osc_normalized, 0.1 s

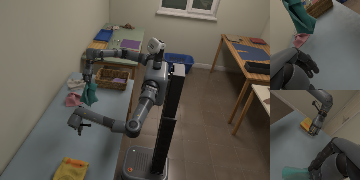R 548 44 1150, 0 -1 -100, 4 100 -1, 0, tips 16 40 123, 24 51 125, 6 52 125, -13 47 121. L 502 403 973, 0 -1 -100, -30 95 -1, 35, tips 17 -21 123, 26 -73 124, 6 -73 124, -15 -73 121. Base. Camera 62 1423 2098, 7 -82 -57, -98 -15 9

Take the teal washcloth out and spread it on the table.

[-0.014, 0.087, 0.004, 0.000, 0.000, 0.000, 1.00, 0.000, 0.000, 0.000, 0.000, 0.000, 0.000, 0.000, 0.000, 0.000, 0.000, 0.000, 0.000, 0.000, 0.000, 0.000, 0.000, 0.000, 0.000, 0.26, 0.000, 0.000, 0.000, 0.000, 0.000, 0.000, 0.000, 0.000, 0.000, 0.000, 0.000, 0.000, 0.000, 0.000, 0.000]
